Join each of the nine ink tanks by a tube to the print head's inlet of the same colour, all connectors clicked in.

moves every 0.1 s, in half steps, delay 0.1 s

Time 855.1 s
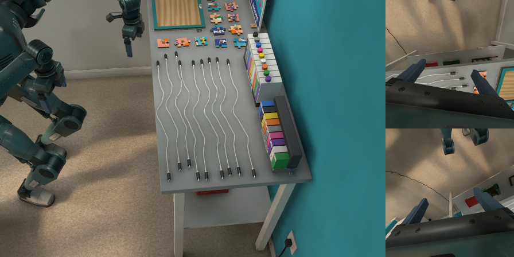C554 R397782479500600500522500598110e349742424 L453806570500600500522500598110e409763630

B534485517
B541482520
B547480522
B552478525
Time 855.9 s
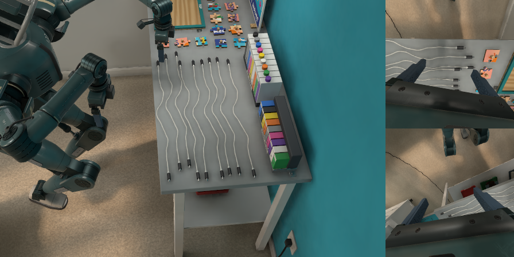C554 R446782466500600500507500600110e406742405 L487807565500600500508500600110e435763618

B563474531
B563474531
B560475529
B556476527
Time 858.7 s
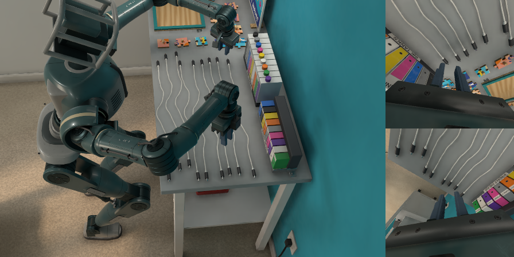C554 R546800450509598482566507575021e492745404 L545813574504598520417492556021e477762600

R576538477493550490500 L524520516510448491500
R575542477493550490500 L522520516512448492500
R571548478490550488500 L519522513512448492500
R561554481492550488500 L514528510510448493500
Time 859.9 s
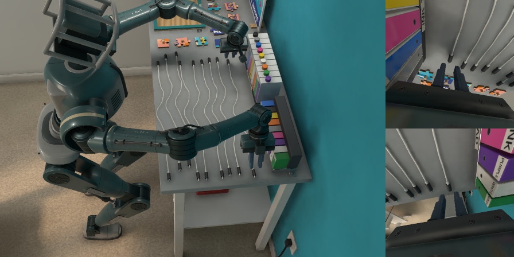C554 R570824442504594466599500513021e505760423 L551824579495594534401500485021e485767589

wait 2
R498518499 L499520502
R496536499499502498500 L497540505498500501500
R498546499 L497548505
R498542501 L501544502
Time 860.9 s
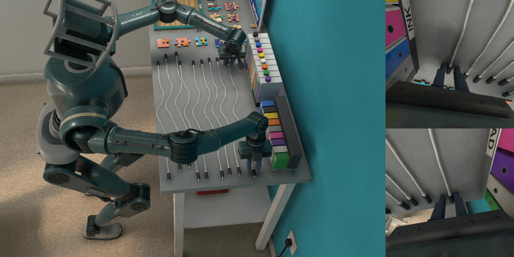C554 R569834442505594466599499512021e506765422 L551836580495594533401500485021e485773590

hold
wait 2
R500506500501500502479 L500502500500500500479
hold
hold
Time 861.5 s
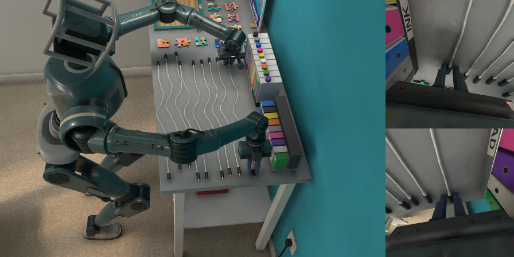C554 R569834442504594466599500512012e506765423 L551836580495594533401500485012e485773590

hold
R501500502500498500500e499490502 L501496498500502500500
R500486506500492500500 L500484494500506500500
R497474511500480500500 L500472492500518500500
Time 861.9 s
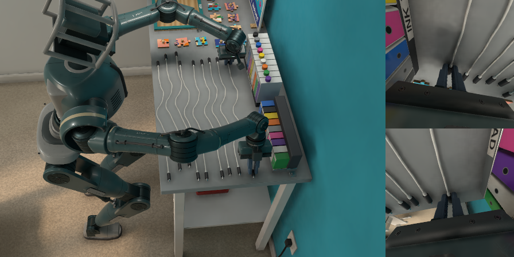C554 R569833443505594466599500514012e505763423 L551834579495594534401500487011e485773591

R495466512500468500500 L499468490500534500500
R494464514500458500500 L500468487500544500500e485472519
R493466519500452500500 L500466485500548500500
R492468523500450500500 L499466482500550500500
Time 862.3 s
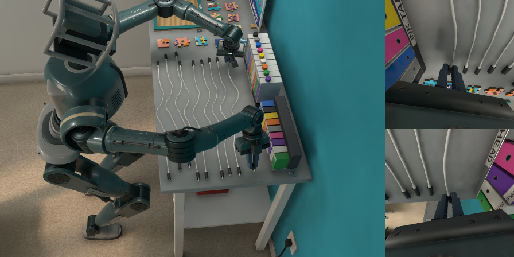C554 R568826446515594469591500543012e503757418 L551827576506594533402500517011e482767594

R490472528500452500500 L498470480500550500500
R487478531501452502500 L497476476500548500500
R485484534501452502500 L495480470500548500500
R483490534502452499500 L492484467500550500500
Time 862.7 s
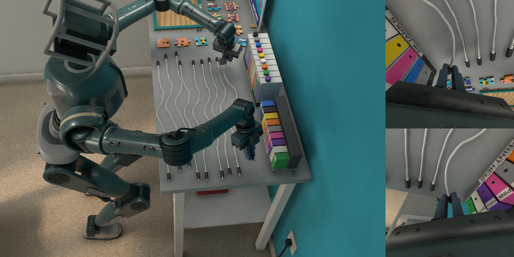C554 R565821452525594476569500573012e500754414 L550822571518594529415500552011e479765599

R483496539502452499500 L493492464500550500500
R485502538500450500500 L495500464500550500500e489494512
R488504541500450500500 L498506461498550501500
R495508539500452500500 L509510468498550501500
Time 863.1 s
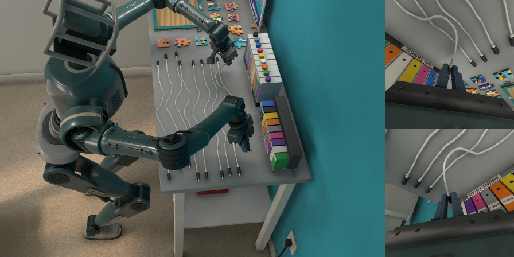C554 R562821461532594487537500593012e499753411 L549821563527594520441500581011e477764601

R510514533501452502500 L523514480500550500500
R522518525501452502500e505514503 L531518493500548500500
R530516516502454499500 L532516496500548500500
R528514508499460498500 L527510500499540498500
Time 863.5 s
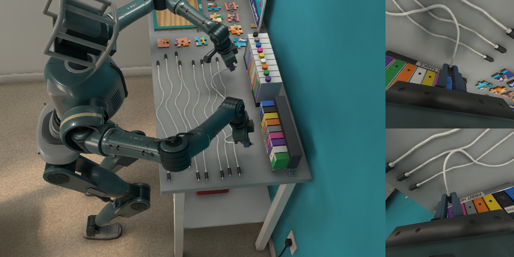C554 R566824467534594500502500600012e500757411 L555824560532594509474500597011e477768601

R525510505500470500500 L523508501499528498500
R520506504500484500500 L520504502502514499500
R520502502 L517502501502506499500
R513500502 L513500500
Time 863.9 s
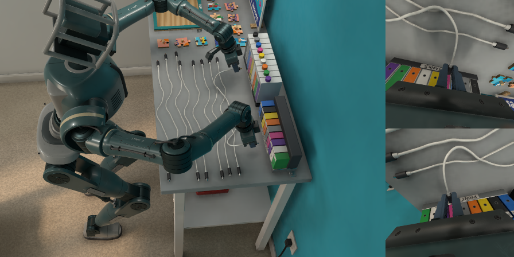C554 R571825467534594504488500599012e501760412 L559825560534594504488500599011e478769600

hold
hold
L500500500
hold
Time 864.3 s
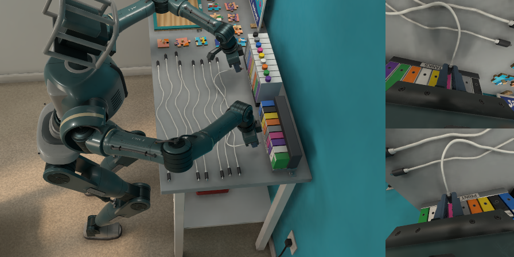C554 R571825468534594504488500599012e502760413 L560825560534594504488500599011e479770600

R502500499
hold
hold
hold
R511498501 L509502501
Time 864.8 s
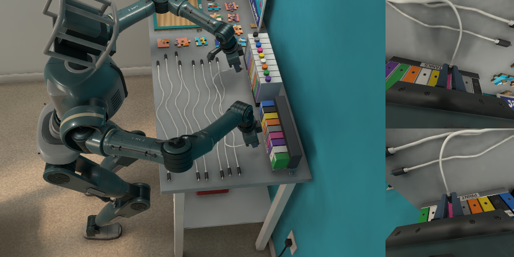C554 R572825468534594504488500599012e502760413 L560825560534594504488500599011e479770600

R521498500 L520502504
R525498501 L524504503e510494484
R525496501 L521502502e512498484
R520498502 L518500503e510502486
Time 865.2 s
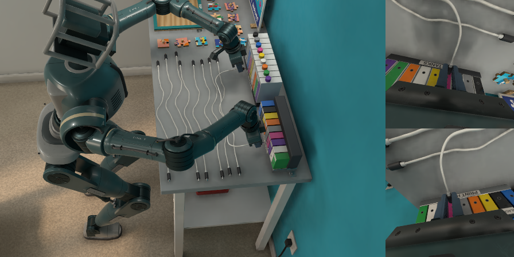C554 R576825468534594504488500599012e503761416 L564826561534594504488500599011e481769597

R515500502 L514502504
R515500502499498498500 L515500502
R520498502501498496500 L518498503501500498500
R526498503502500493500 L524498503500500494500
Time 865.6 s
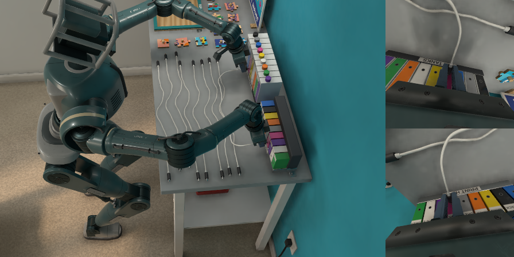C554 R578825468533594504487500599012e504762418 L566826561533594504488500599011e482770594

R534498502501502489500 L529498506501500491500
R536498502501500489500 L534498508501500489500
R542498502502500487500 L538496509500500487500
R544498501 L540496509500500485500
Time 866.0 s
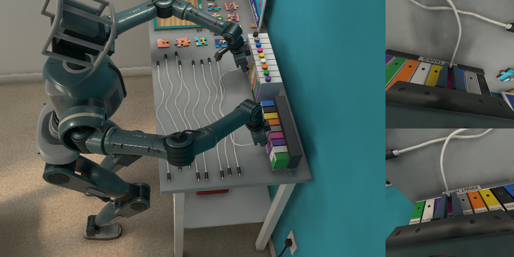C554 R579825468534594504487500599012e504763420 L567826561534594504488500599011e483771593

R542498502502502487500 L540496509502498485500
hold
R538498501 L534496508501498489500
R527498500502500493500 L523498506500500494500
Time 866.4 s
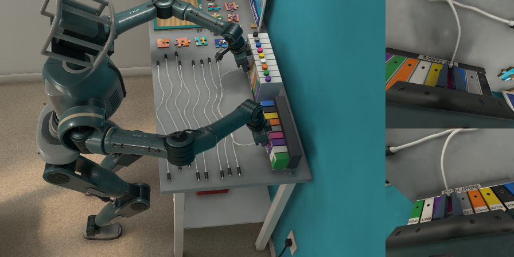C554 R580825468535594504488501599012e505763420 L568826562535594505488499599011e483771593

R515498500501500498500 L511498503499500496500
R504500499501500498500 L502500501500498500500
R498502499500500500500 L496500499499498502500
R498502499 L494500500
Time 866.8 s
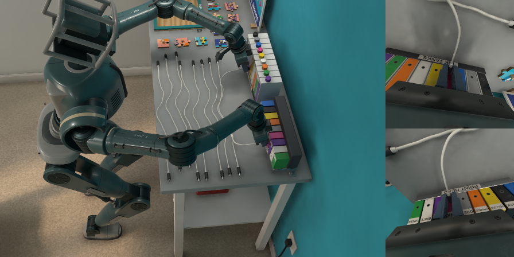C554 R580825468534594504488500599012e505762419 L568826562533594504488500599011e483771594

R498502499
hold
L494500500501500502500
R498502499501500502510 L494500500501500502510
L496500499
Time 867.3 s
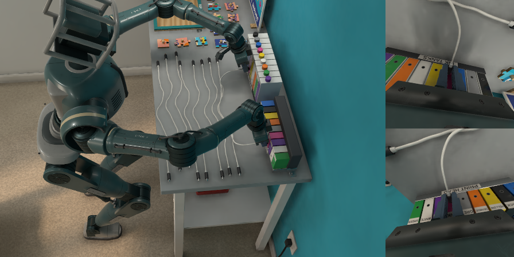C554 R580825468534594504488500599012e504762419 L568826562534594504488500599011e483771594

R500498500
L502500499
R502498499 L502498501
R491484497500502500500 L490484501500498500500
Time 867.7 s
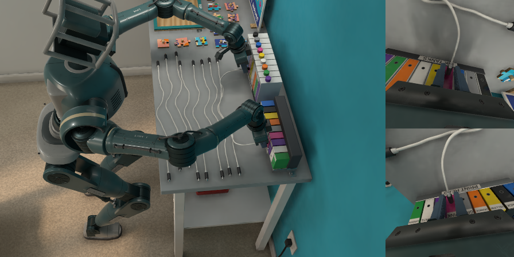C554 R580825468534594505488500599022e504763419 L568826561533594504488500599021e483771594

R479468494500508500500 L475468501500490500500
R473464487500524500500 L470464505500474500500e489470512
R476472482500542500500 L472472513500458500500
R477482478500552500500 L470482520500448500500
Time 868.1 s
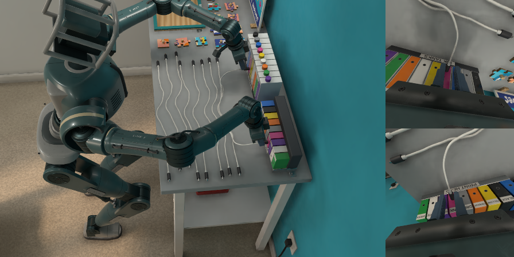C554 R576819466534594500500500600022e502757416 L563820562532594509474500597021e480766596

R475486472500554500500e492470500 L468488525500444500500
R473492466498554501500 L466492527498446501500
R473496466500554500500 L467498529498446501500
R473502466500556500500 L468502531500446500500
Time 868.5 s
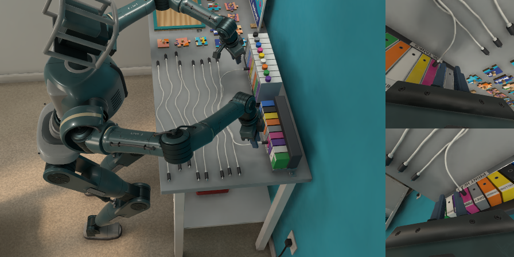C554 R570816460531594486540500592022e500752416 L556818568526594520438500578021e479764599

R472502465500556500500 L467502529501444502500e495490504
R472502465500554500500 L465502530501444502500
R473502466500556500500 L465500530500444500500
R473504466500556500500 L465504530500446500500
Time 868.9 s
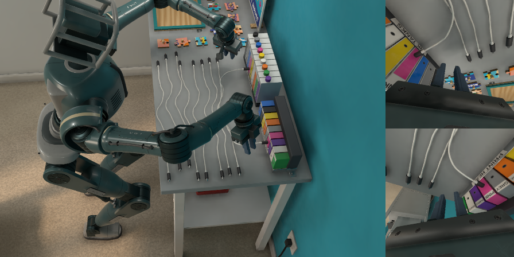C554 R564817453523594475574499567022e500751414 L549818574515594530411500546021e477763600

R474506468500554500500 L466508527500446500500
R474512470500554500500 L468512525500446500500
R475518474500552500500 L471516521500448500500e495504506
R482520482500542500500 L482520516500458500500e500502500
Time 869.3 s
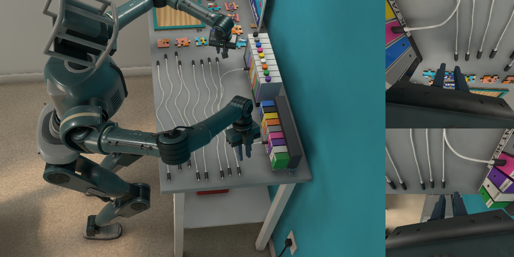C554 R558819445510594467596499528022e499751413 L541820581501594534400500502021e476764602

R491518492501530502500 L490518507500470500500
R497516497501518502500 L494516502500482500500
R500514500500506500500 L498514501
R500510500 L500510500
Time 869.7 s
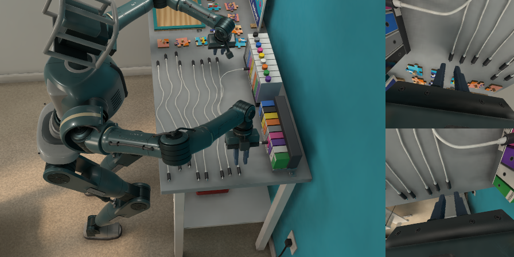C554 R556823444504594466599500513022e500753414 L539824582496594534401500487021e477765601

hold
hold
hold
hold
R498518501500504500500 L498518501501498502500
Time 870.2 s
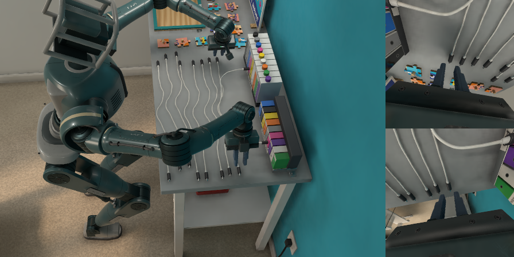C554 R556823444505594466599500513022e500754414 L539824582496594534401500488021e477765601

R497538503498506501500 L498538501
R497546503498504501500 L498548501
R498542501500502500500 L498544501
R500532500e504508505 L500530500
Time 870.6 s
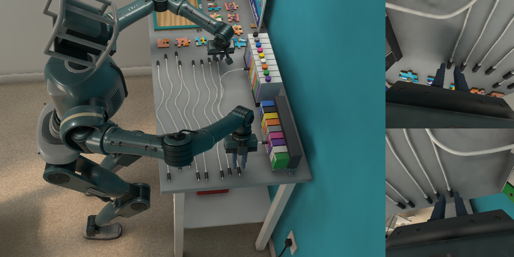C554 R556832445503594466600500510022e502758415 L539833582495594534401499487021e477770601

R500522500500502500500 L500520500
L500510500
hold
R500504500
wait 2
R500504500500500500479 L500502500500500500479
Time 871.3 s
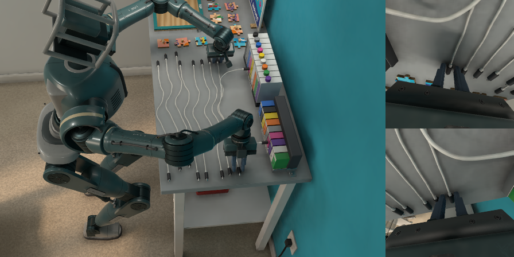C554 R556834445503594466600500509021e502758416 L539836582495594534401500487021e478771601

hold
hold
hold
hold
